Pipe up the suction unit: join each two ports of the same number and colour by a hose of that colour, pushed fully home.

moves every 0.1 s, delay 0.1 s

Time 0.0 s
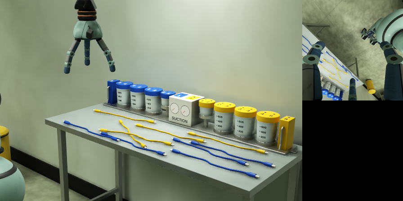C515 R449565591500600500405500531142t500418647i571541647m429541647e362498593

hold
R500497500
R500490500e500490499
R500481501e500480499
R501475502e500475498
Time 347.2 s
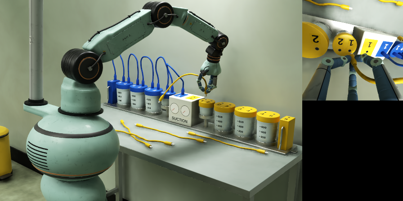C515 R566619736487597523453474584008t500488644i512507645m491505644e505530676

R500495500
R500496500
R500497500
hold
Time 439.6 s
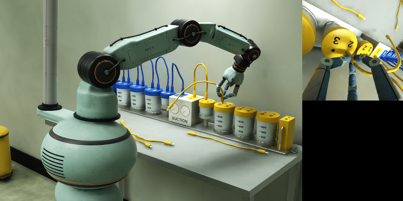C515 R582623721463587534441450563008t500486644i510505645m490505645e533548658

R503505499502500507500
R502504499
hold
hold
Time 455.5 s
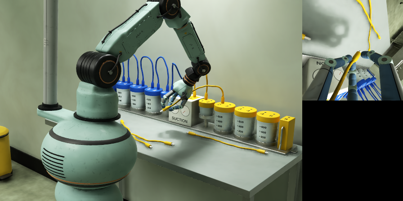C515 R522637720448582523429444543019t500490647i528516647m491505647e511521667

R498500500494504500500
R498500500492505500500
R498501500490506499500
R498501500490507499500
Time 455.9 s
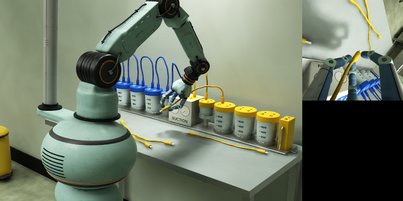C515 R521637720450585517433450554019t500490647i528516647m491505647e510520668

R498500500490507500500
R498500500490507500500
R499501500490507499500
R499501500492505500500
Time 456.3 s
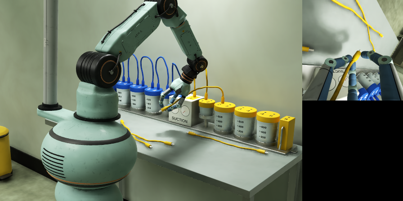C515 R520638719452587509439459568019t500490647i528516647m491505647e508521670

R499500500495503500500
R499500500497502500500
hold
hold
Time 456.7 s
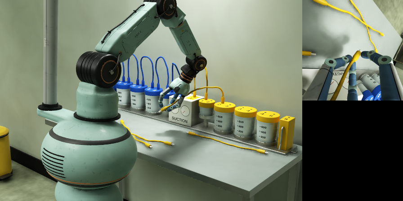C515 R520638719452587506442463572019t500490647i528516647m491505647e508521671

hold
R501500500502499497500
R503500500503498495500
R504501500504498493500
R504502499504497492500
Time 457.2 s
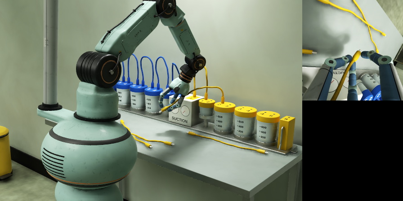C515 R521638719456589508438464570019t500490647i528516647m491505647e506519670

R504501500505497491500
R504501500505497491500
R504500499505497491500
R504501499505497492500
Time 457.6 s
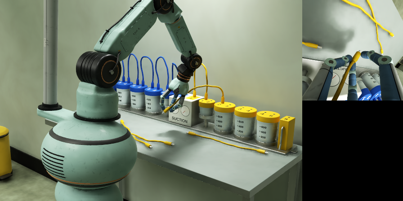C515 R523639719468594513431467565019t500490647i528516647m491505647e503514668

R504501500504497493500
R503501500502498495500
R501500500501499497500
hold
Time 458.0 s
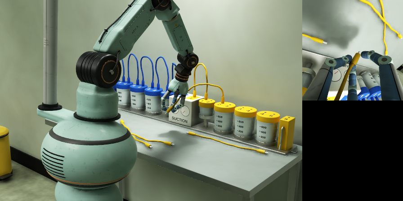C515 R524639719476596516426471561019t500490647i528516647m491505647e502512667

hold
hold
R500499500499500502500t500495500i486492500m495503500
R499498499498499504500
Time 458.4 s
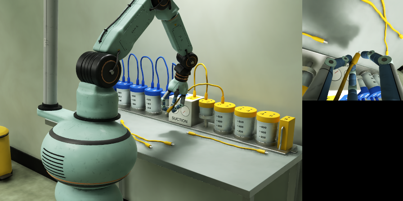C515 R524639719476596516426471560019t500489647i526515647m490505647e502513667

R499498499497498505500
R499498499497498505500t500498500
R499498499497498505500
R499498499498498504500i499499500
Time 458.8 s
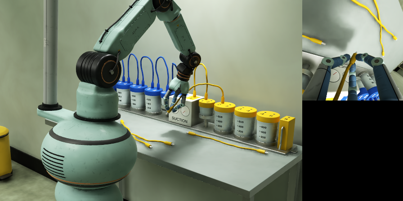C515 R524638719468594511426468560016t500484647i514508647m486507647e504515668

hold
R500500500499500501500
hold
hold
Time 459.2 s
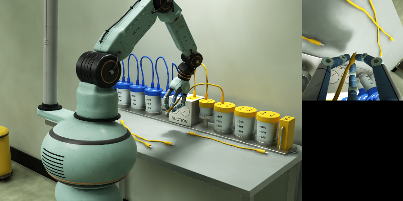C515 R523637719466594510427467559016t500484647i514508647m486508647e504516668

hold
Rt500508496i491495495m509495495
Rt500523487i473484480m527485480
Rt500506497i492496496m508496496
Rt500519489i477486483m524486483
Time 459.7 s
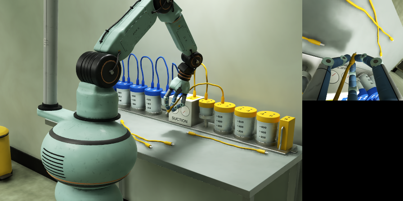C515 R523637719466594510427467559010t500487645i511506645m489507645e504516668

Rt500531477i464479465m537478464
Rt500535472i460477456m541476456
Ri461477457
Rt500534473
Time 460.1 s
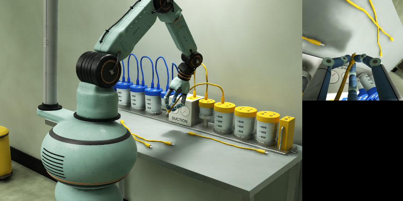C515 R523637719466594510427467559008t500488645i510506645m489506645e504516668

hold
Rm539476457
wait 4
R507490500500502496500
R516479501499504492500
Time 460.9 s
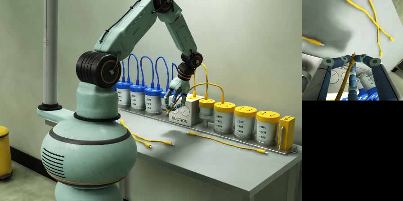C515 R525636719468594510426469560008t500488645i510506645m490507645e504514668

R522471501499506489500
R526469501499507487500
R529470501498507486500
R531474501498507486500
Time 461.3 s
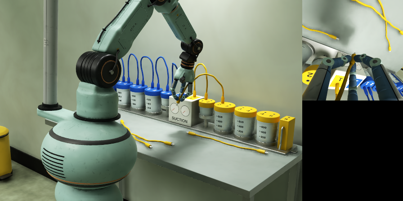C515 R536623719487599510428484568008t500488645i510506645m490507645e499506663

R534479503499508485500
R536484503499507486500
R538488506498507486500
R539492510498507486500
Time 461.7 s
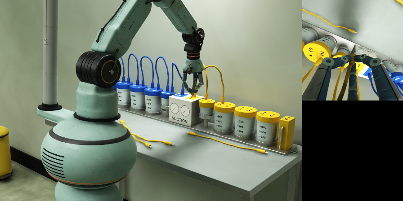C515 R553615720510599508435500576008t500488644i510506645m490507645e498505662

R537500517498506488500
R534506523499505491500
R527509522500503493500
R519507517500502495500
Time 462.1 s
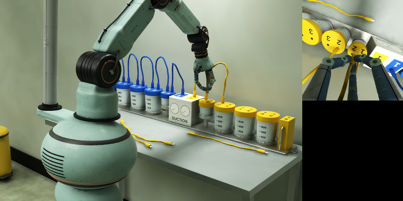C515 R568617728524597505441510580008t500488644i510506645m490507645e502514668

R509503509
R504501503
hold
hold
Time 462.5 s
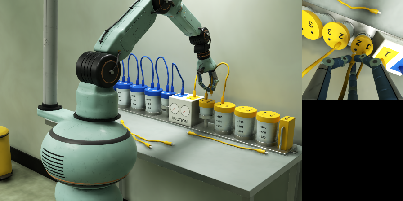C515 R570617730526596504442512581008t500488644i510506645m490507645e503516670

hold
R500503499
R499505498499500501500
R499507497499500502500
R500507498499500502500
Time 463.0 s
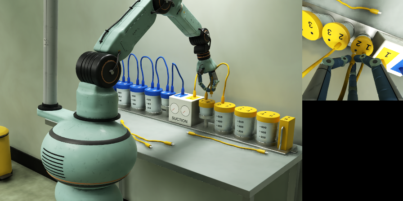C515 R570619730525597504442512581008t500488644i510506645m490507645e504517670

R502507500
R502507502
R503508503
R503507504
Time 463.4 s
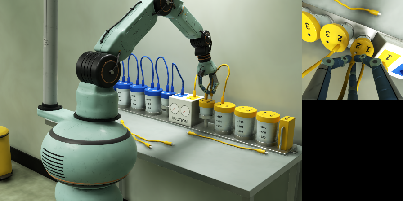C515 R570621730524597504442511581008t500488644i510506645m490507645e505519671

R503506504
R502505503
hold
R501503501
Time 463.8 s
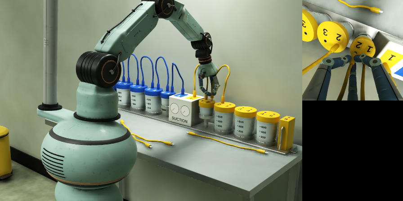C515 R571623731524597503442512581008t500488644i510506645m490507645e506521672

hold
hold
R501499501
R501495500
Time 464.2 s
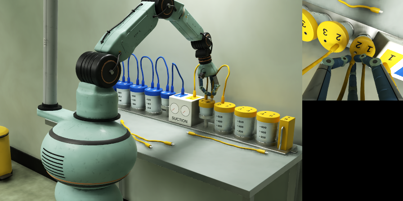C515 R571623731524597503442512581008t500488644i510506645m490507645e506521672

R500491500
R499488498
R499489498
R499492499
